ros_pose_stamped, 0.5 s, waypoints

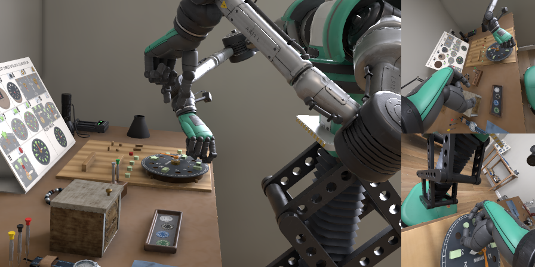R 325 -124 821, 2 2 -100, -64 76 1, 12, tips 18 28 106, 18 66 108, 7 44 68, -10 43 59, -22 40 53. L 401 231 1062, 0 0 -100, -57 82 0, 17, tips 15 -24 124, 15 -69 126, 7 -43 74, -10 -40 66, -21 -39 60. Base. Camera 386 1011 1206, -5 -97 -26, -99 3 10
right_pose: {position: {x: 0.3246, y: -0.1235, z: 0.8208}, orientation: {x: -0.343, y: 0.939, z: 0.008, w: 0.012}}
right_gripper: {position: 0.0123}
right_thumb: {thumb_x: 0.0176, thumb_y: 0.0276, thumb_z: 0.1064}
right_index: {index_x: 0.0179, index_y: 0.0661, index_z: 0.1075}
right_middle: {middle_x: 0.0067, middle_y: 0.0436, middle_z: 0.0677}
right_ring: {ring_x: -0.0098, ring_y: 0.0425, ring_z: 0.0587}
right_little: {little_x: -0.0220, little_y: 0.0401, little_z: 0.0527}
left_pose: {position: {x: 0.4010, y: 0.2305, z: 1.0623}, orientation: {x: 0.298, y: -0.955, z: 0.001, w: 0.003}}
left_gripper: {position: 0.0173}
left_thumb: {thumb_x: 0.0152, thumb_y: -0.0239, thumb_z: 0.1241}
left_index: {index_x: 0.0154, index_y: -0.0695, index_z: 0.1258}
left_middle: {middle_x: 0.0066, middle_y: -0.0430, middle_z: 0.0738}
left_ring: {ring_x: -0.0099, ring_y: -0.0401, ring_z: 0.0662}
left_little: {little_x: -0.0212, little_y: -0.0388, little_z: 0.0598}
base: {forward: 0.0000, left: 0.0000, turn_left: 0.000}

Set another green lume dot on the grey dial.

right_pose: {position: {x: 0.3558, y: -0.2150, z: 0.8220}, orientation: {x: -0.384, y: 0.923, z: 0.003, w: 0.006}}
right_thumb: {thumb_x: 0.0179, thumb_y: 0.0276, thumb_z: 0.1062}
right_index: {index_x: 0.0179, index_y: 0.0665, index_z: 0.1075}
right_middle: {middle_x: 0.0067, middle_y: 0.0436, middle_z: 0.0737}
right_ring: {ring_x: -0.0097, ring_y: 0.0402, ring_z: 0.0659}
right_little: {little_x: -0.0215, little_y: 0.0395, little_z: 0.0589}
left_pose: {position: {x: 0.4011, y: 0.2306, z: 1.0618}, orientation: {x: 0.298, y: -0.955, z: 0.001, w: 0.003}}
left_gripper: {position: 0.0176}
left_index: {index_x: 0.0153, index_y: -0.0692, index_z: 0.1257}
left_middle: {middle_x: 0.0066, middle_y: -0.0431, middle_z: 0.0740}
left_ring: {ring_x: -0.0100, ring_y: -0.0411, ring_z: 0.0655}
left_little: {little_x: -0.0210, little_y: -0.0387, little_z: 0.0598}
base: {forward: 0.0002, left: -0.0001, turn_left: 0.001}
